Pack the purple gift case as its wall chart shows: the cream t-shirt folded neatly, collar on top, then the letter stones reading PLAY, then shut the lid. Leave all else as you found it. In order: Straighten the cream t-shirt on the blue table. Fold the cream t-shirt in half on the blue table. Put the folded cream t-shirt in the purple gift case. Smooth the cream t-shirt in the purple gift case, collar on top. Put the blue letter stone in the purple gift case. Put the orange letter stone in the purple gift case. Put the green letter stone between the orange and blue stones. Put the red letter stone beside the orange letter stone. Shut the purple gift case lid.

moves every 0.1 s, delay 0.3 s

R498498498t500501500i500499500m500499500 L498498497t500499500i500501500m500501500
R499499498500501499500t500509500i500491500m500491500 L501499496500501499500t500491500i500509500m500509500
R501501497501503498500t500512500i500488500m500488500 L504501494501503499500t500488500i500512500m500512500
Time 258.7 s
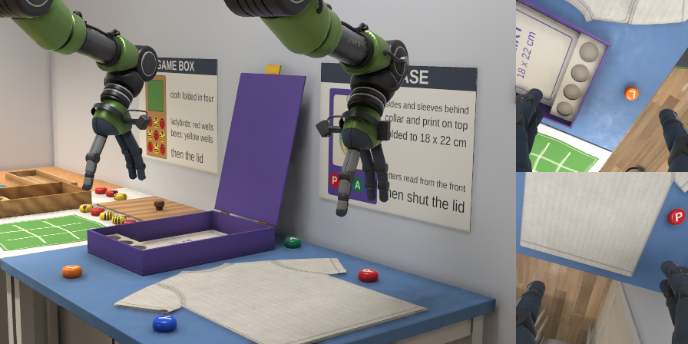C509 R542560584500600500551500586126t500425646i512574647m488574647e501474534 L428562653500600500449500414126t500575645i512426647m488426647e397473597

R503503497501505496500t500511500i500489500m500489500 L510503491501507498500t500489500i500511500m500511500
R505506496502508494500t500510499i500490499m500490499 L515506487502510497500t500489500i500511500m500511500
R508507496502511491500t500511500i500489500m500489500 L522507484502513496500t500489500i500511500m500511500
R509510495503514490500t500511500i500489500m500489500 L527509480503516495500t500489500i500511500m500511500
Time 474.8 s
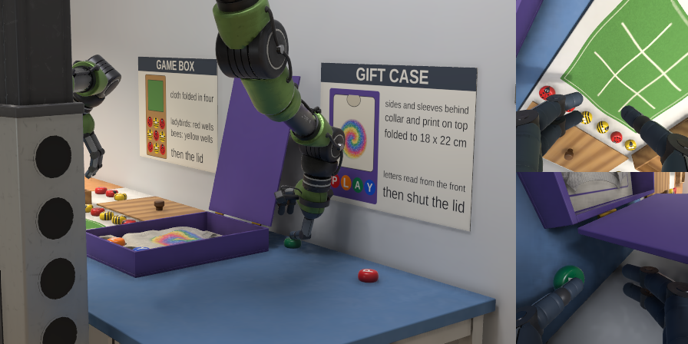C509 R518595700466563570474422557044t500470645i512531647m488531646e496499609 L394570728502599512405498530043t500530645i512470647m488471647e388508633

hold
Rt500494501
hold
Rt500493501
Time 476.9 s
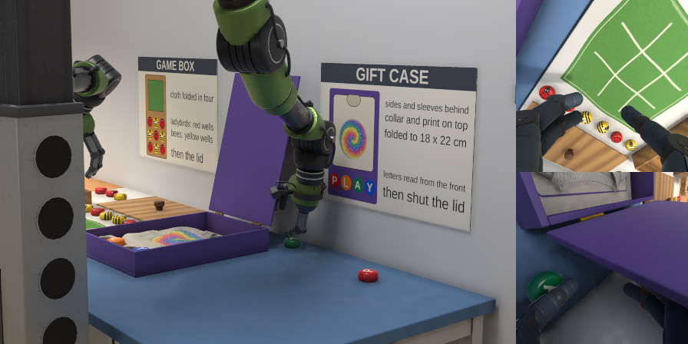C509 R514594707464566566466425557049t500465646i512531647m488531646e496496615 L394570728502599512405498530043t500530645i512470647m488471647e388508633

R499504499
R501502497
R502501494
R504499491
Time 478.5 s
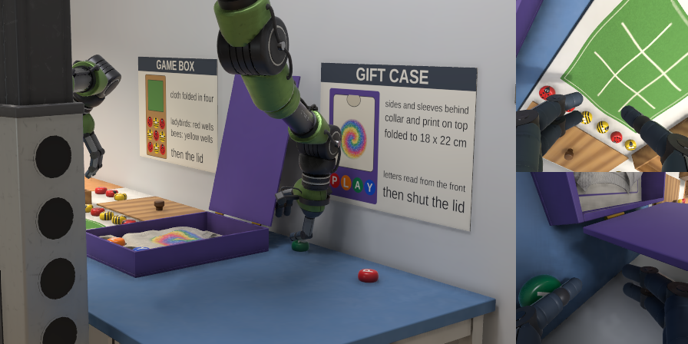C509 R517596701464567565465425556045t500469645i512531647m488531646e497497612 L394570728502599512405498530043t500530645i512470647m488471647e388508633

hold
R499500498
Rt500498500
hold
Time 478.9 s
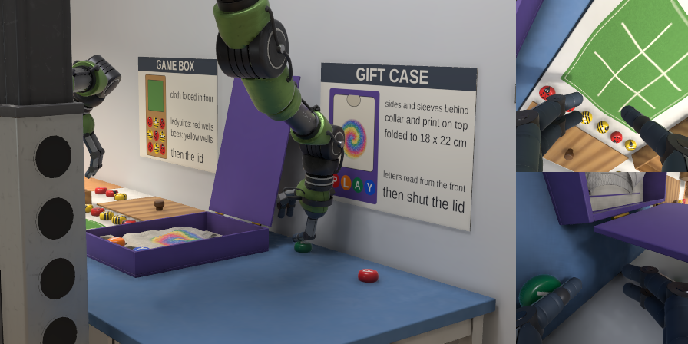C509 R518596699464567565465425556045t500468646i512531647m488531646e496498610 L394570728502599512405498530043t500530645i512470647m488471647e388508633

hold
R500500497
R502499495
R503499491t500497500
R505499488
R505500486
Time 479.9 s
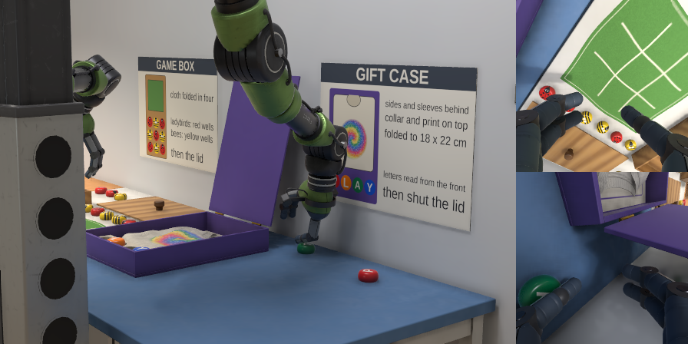C509 R520596695464567565465425556046t500468645i512531647m488531646e496500607 L394570728502599512405498530043t500530645i512470647m488471647e388508633

R506500485
R506500485
R505499485
R504500488t500497501
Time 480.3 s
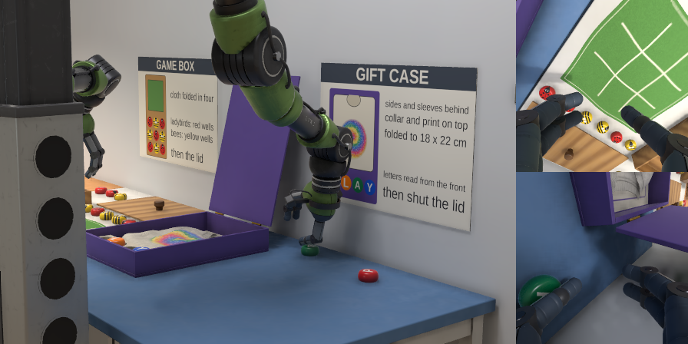C509 R522596691464567565465425556046t500468645i512531647m488531646e495501603 L394570728502599512405498530043t500530645i512470647m488471647e388508633

R504500490
hold
hold
hold
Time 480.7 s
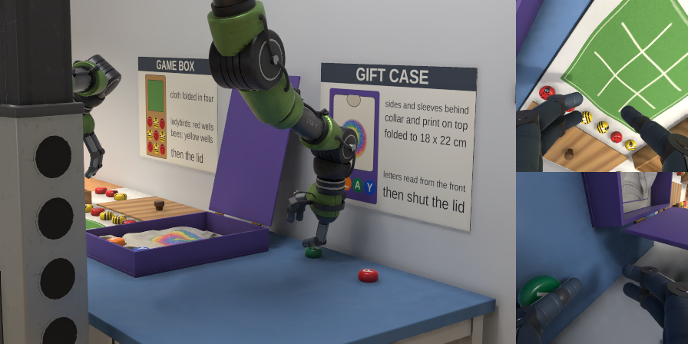C509 R523596687464567565465425556046t500468645i512531647m488531646e494503599 L394570728502599512405498530043t500530645i512470647m488471647e388508633

hold
R499498499499499499500t500494500i500502500m500502500
R499495499499499498500
R499492499498499497500t500493500
R499489499497498496500
R499491499496496494500t500501500
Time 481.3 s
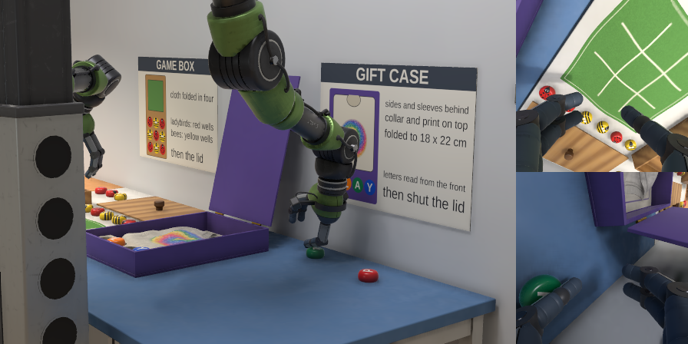C509 R524596686464567565464426557046t500468646i512531647m488531646e494503599 L394570728502599512405498530043t500530645i512470647m488471647e388508633

R499494499494494491500t500503500
R500498497492492489500t500504500
R501500496491491487500
R503501494490490486500
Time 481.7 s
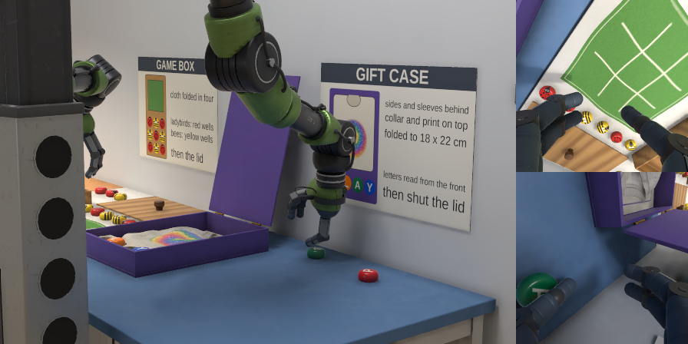C509 R524594686465570562460429558054t500462646i512532647m488533646e492504597 L394570728502599512405498530043t500530645i512470647m488471647e388508633

R504501492490489485500
R506502491490489485500
R506502491489488485500
R505503491489488485500
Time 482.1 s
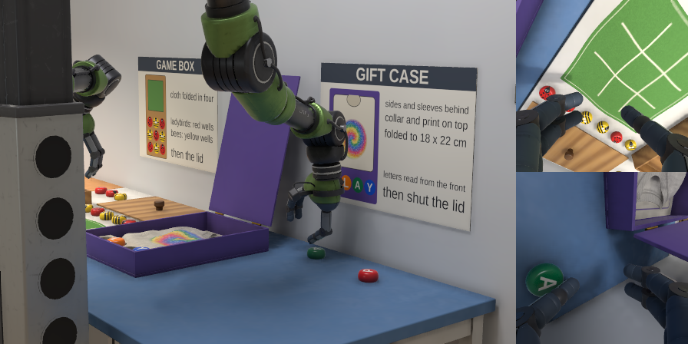C509 R524594685470580552446441560050t500465646i512533647m488533646e491504598 L394570728502599512405498530043t500530645i512470647m488471647e388508633

R505503492489486486500
R504503493489486487500
R504503493488485489500
R504503493488485489500
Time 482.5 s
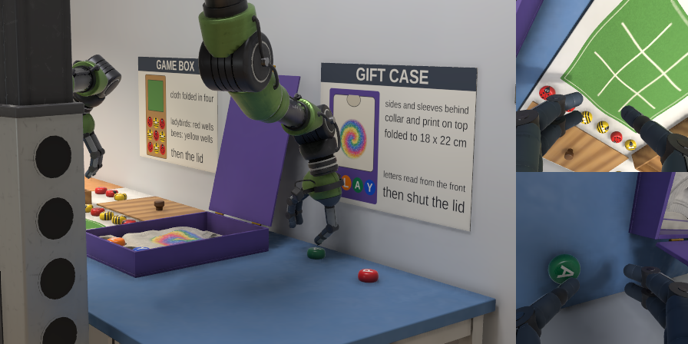C509 R526595682478590539430458558050t500466646i512533647m488533646e489504600 L394570728502599512405498530043t500530645i512470647m488471647e388508633

R504503493488484489500
R504504494488484489500
R504504494488485489500
R503503495490487491500
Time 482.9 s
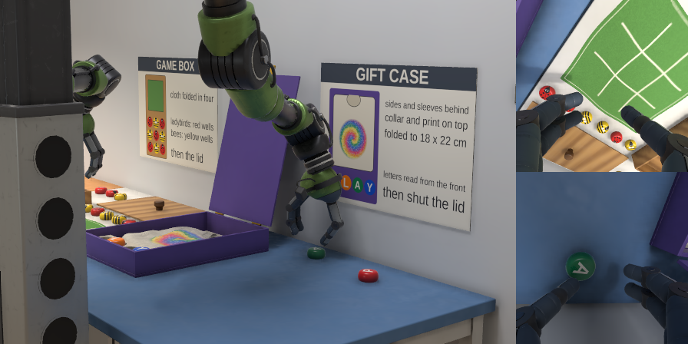C509 R528596679485596524417475549050t500466646i512533647m488533646e489503603 L394570728502599512405498530043t500530645i512470647m488471647e388508633

R503502496492490493500
hold
hold
hold
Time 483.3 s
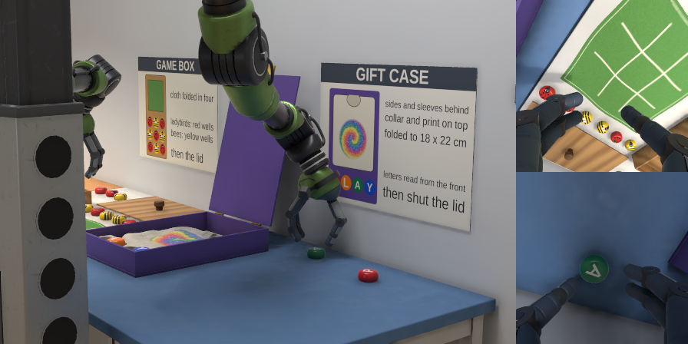C509 R529598677493599511408489538050t500466646i512533647m488533646e488501607 L394570728502599512405498530043t500530645i512470647m488471647e388508633

hold
R501501498
R501504497
R502507496
R502509497
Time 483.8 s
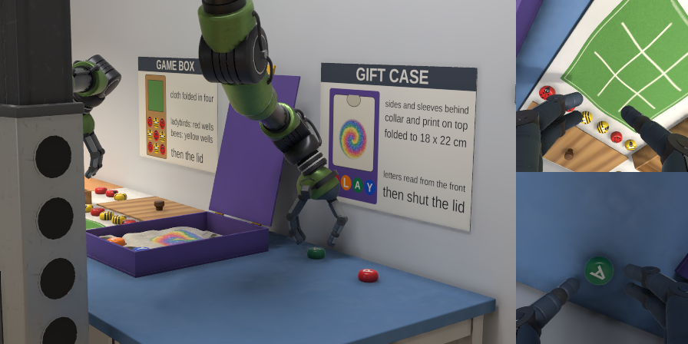C509 R530598677497600505405496532050t500466646i512533647m488533646e488501608 L394570728502599512405498530043t500530645i512470647m488471647e388508633

R501511497
R500511498
R500511498
R500509499
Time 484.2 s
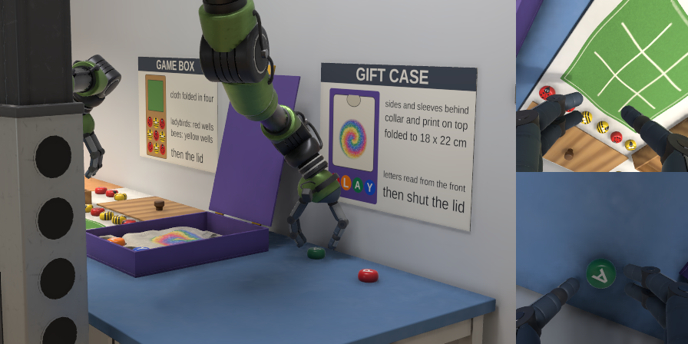C509 R531600676497600505405496532050t500466646i512533647m488533646e489500609 L394570728502599512405498530043t500530645i512470647m488471647e388508633

hold
hold
hold
hold
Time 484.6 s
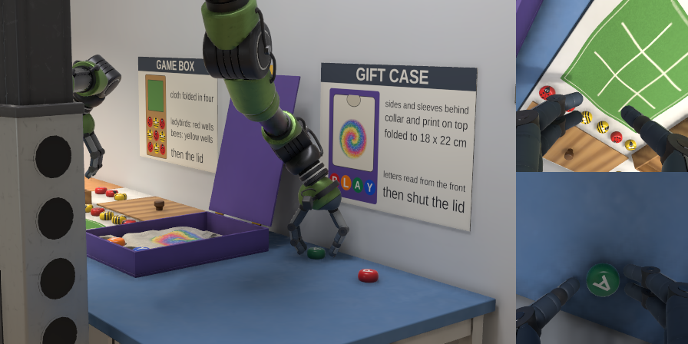C509 R531604676497600505405496532050t500466646i512533647m488533646e490499612 L394570728502599512405498530043t500530645i512470647m488471647e388508633

Rt500505500i500496500m500496500
Ri500495500
Rt500505500i500495500m500495500
Rt500506500i500495500m500495500
Rt500506500i500495500m500495500
Rt500506500i500495500m500496500
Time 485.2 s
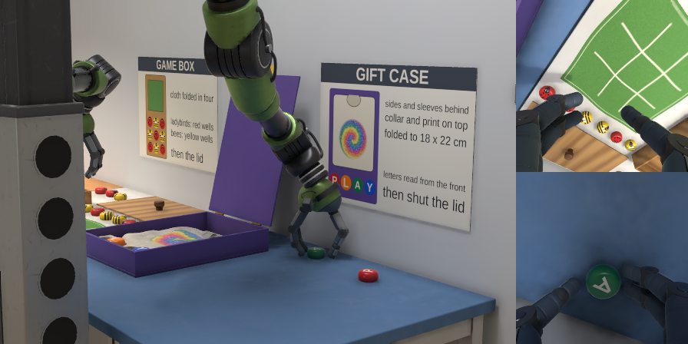C509 R531604676497600505405496532045t500469646i512530647m488531646e490498613 L394570728502599512405498530043t500530645i512470647m488471647e388508633

Rt500506500i500495500m500496500
Rt500500499i500500499m500495500
Rt500504499i500497499m500498500
Rt500509497i500493498m500495499
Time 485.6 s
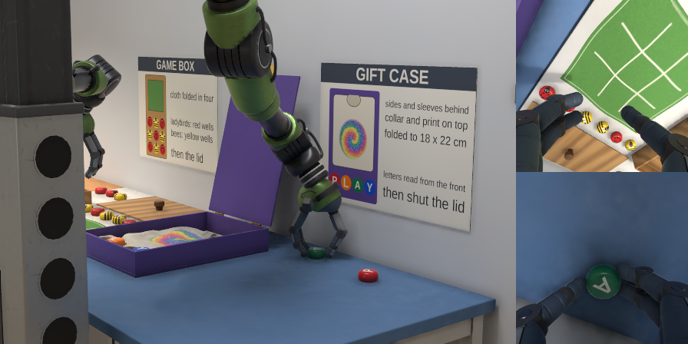C509 R531604676497600505405496532034t500475646i512525647m488525646e490498613 L394570728502599512405498530043t500530645i512470647m488471647e388508633

Rt500514496i500490498m500493498
Rt500511497i500492498m500494498
Rm500493498
hold
Ri500491498
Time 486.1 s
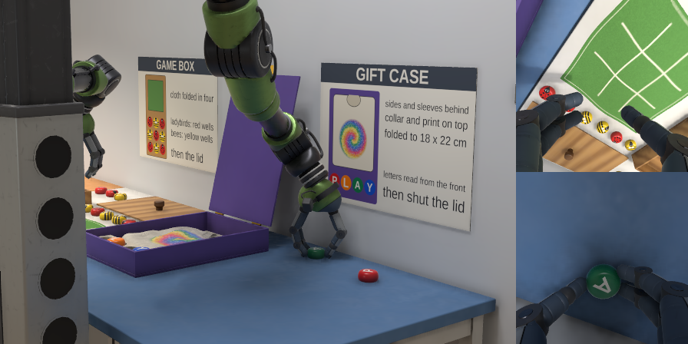C509 R531605676497600505405496532032t500476645i512525647m488525647e490498613 L394570728502599512405498530043t500530645i512470647m488471647e388508633

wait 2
R500497498
R500495498500501500500t500510497m500492498
R500492497500502500500
R499489497500503500500t500511497i500490498
R498486495500504500500
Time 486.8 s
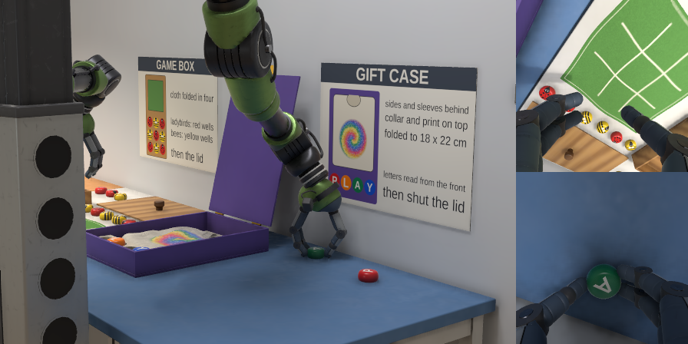C509 R531604676497600505405496532031t500476645i512525647m488525647e490498613 L394570728502599512405498530043t500530645i512470647m488471647e388508633

R496484495500505500500i500490497
R494483493501507500500m500491497
R491483492501509500500t500512496i500489497
R484483490501511500500
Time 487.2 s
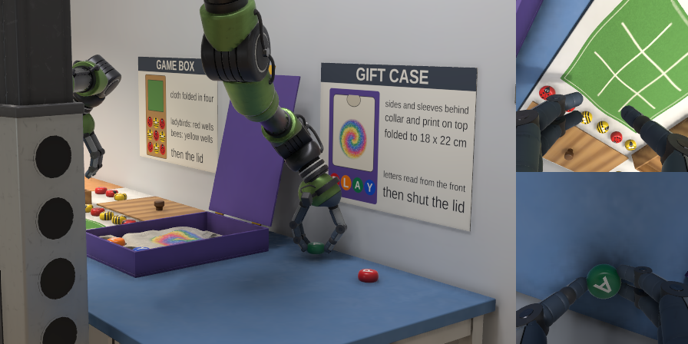C509 R531601675497600505407496536031t500476645i512525647m488525647e489500610 L394570728502599512405498530043t500530645i512470647m488471647e388508633

R477483488501513500500
R469483485502515500500
R462484483502516501500t500513496i500489497m500490497
R457485481502516501500
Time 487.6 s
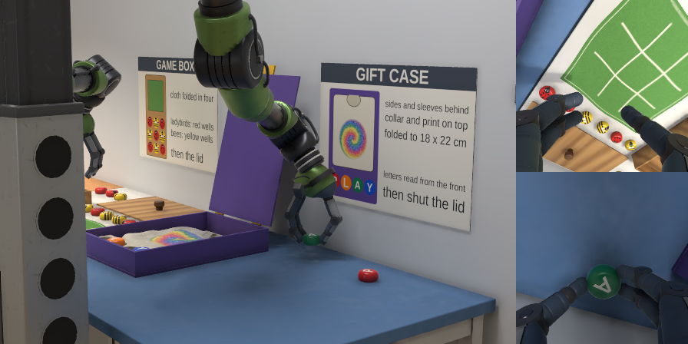C509 R527596673498600506411495545031t500476645i512525647m488524646e487503604 L394570728502599512405498530043t500530645i512470647m488471647e388508633

R454486480502515501500
R452488481502515500500
R452490482501515501500
R453493484501516501500
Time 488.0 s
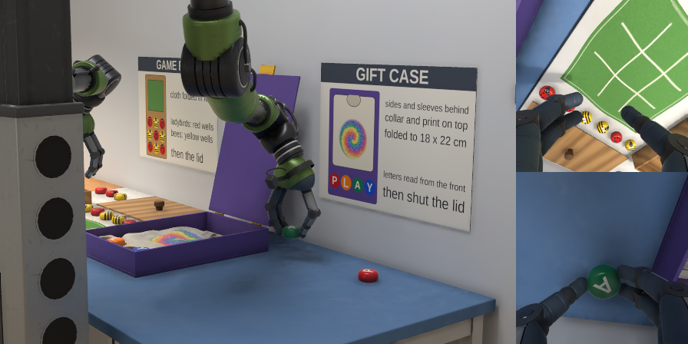C509 R516591668499600509420494559031t500476645i512525647m488524646e481506595 L394570728502599512405498530043t500530645i512470647m488471647e388508633

R454495486501516501500
R453497489501516501500
R450498491500516502500
R447498494500516502500
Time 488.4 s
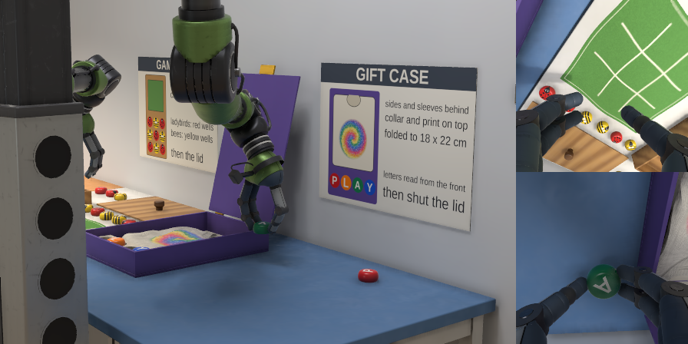C509 R500588662501599511431493572031t500476645i512525647m488524646e477508587 L394570728502599512405498530043t500530645i512470647m488471647e388508633

R445498496500515502500
R444498498500515502500
R443498499500516502500
R444498500500516502500
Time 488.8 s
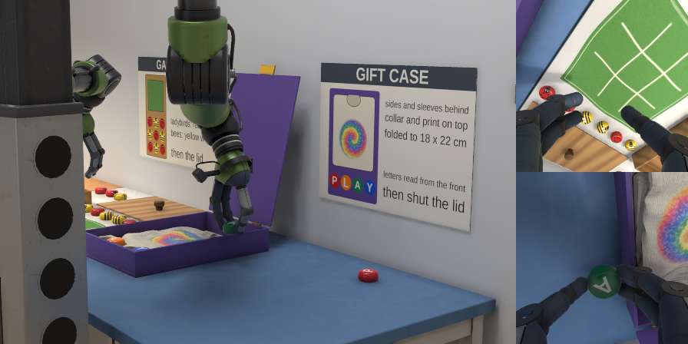C509 R485587660501599511445492583031t500476645i512525647m488524646e475508585 L394570728502599512405498530043t500530645i512470647m488471647e388508633

R444499501501516502500
R447500501501516502500
R449500501501516502500
R454499500500516502500
